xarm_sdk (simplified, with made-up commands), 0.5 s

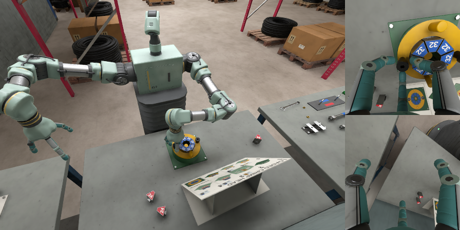R 385 -521 1153, 0 0 -100, 0 100 0, 142, tips 0 -82 147, 71 41 147, -71 41 147. L 414 -13 951, -1 0 -100, -39 92 0, 37, tips 0 27 146, 23 -13 146, -22 -13 146. Base. Camera 860 -168 1702, -65 21 -73, 30 95 0
right.set_servo_cartesian([384.9, -521.0, 1153.0, 179.9, -0.1, 179.9])
right.set_gripper_position(850)
right.move_thumb(0.0, -81.8, 146.7)
right.move_index(70.7, 40.8, 146.7)
right.move_middle(-70.7, 40.8, 146.7)
left.set_servo_cartesian([414.2, -13.3, 951.4, 179.8, -0.4, -156.8])
left.set_gripper_position(219)
left.move_thumb(0.0, 26.8, 146.2)
left.move_index(23.3, -13.0, 146.4)
left.move_middle(-22.2, -12.6, 146.0)
base.move(0.0, 0.0, 0.0)

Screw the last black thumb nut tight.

right.set_servo_cartesian([384.9, -521.2, 1152.9, 180.0, 0.0, 179.9])
left.set_servo_cartesian([414.2, -13.4, 951.0, 179.8, -0.3, -154.2])
left.set_gripper_position(179)
left.move_thumb(0.0, 22.8, 146.2)
left.move_index(19.3, -11.0, 146.4)
left.move_middle(-19.2, -10.6, 146.0)
base.move(-0.1, 0.1, 0.0)
